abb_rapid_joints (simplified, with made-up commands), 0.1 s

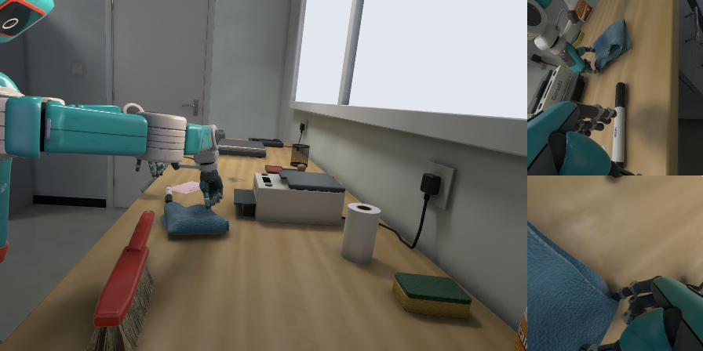R joints 91 19 -93 54 78 -81 -10, 442 -134 28, -30 -53 -79, 64 50 -58, 31, tips 10 3 82, 10 59 83, 4 29 49, -6 27 44, -14 26 39. L joints 85 32 -73 52 111 -79 -69, 440 125 63, 0 0 -100, -9 100 0, 63, tips 10 8 81, 14 -68 82, 3 -70 83, -9 -70 81, -18 -67 68. Torso joints 324. Camera -61 -677 287, 77 60 -22, 63 -77 9
T_ROB_R: MoveAbsJ [91.3,19.4,-92.6,54.2,78.1,-81.2,-9.7], v10, fine, tool0;
T_ROB_R: g_MoveTo 30.9;
T_ROB_R: Set_thumb [10.1,3.2,82.2];
T_ROB_R: Set_index [10.4,58.9,83.0];
T_ROB_R: Set_middle [4.2,29.2,49.4];
T_ROB_R: Set_ring [-6.4,26.7,43.7];
T_ROB_R: Set_little [-14.5,25.9,38.8];
T_ROB_L: MoveAbsJ [85.5,32.0,-73.3,52.2,110.7,-78.7,-69.0], v10, fine, tool0;
T_ROB_L: g_MoveTo 63.4;
T_ROB_L: Set_thumb [9.9,8.0,81.2];
T_ROB_L: Set_index [14.0,-68.3,82.5];
T_ROB_L: Set_middle [2.8,-69.8,82.6];
T_ROB_L: Set_ring [-8.5,-69.9,80.5];
T_ROB_L: Set_little [-18.5,-67.1,68.2];
Set_torso [324.1];

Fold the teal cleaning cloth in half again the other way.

T_ROB_R: MoveAbsJ [91.5,18.3,-92.3,52.3,78.2,-81.6,-8.0], v80, fine, tool0;
T_ROB_R: g_MoveTo 26.4;
T_ROB_R: Set_thumb [10.1,7.2,82.2];
T_ROB_R: Set_index [10.4,54.9,83.0];
T_ROB_R: Set_middle [4.2,29.2,49.5];
T_ROB_R: Set_ring [-6.4,26.8,43.1];
T_ROB_R: Set_little [-14.4,25.9,38.8];
T_ROB_L: Set_thumb [10.0,7.4,81.3];
T_ROB_L: Set_index [13.9,-69.7,82.5];
T_ROB_L: Set_middle [2.8,-69.9,82.6];
T_ROB_L: Set_ring [-8.5,-70.2,80.4];
T_ROB_L: Set_little [-18.4,-67.2,68.1];
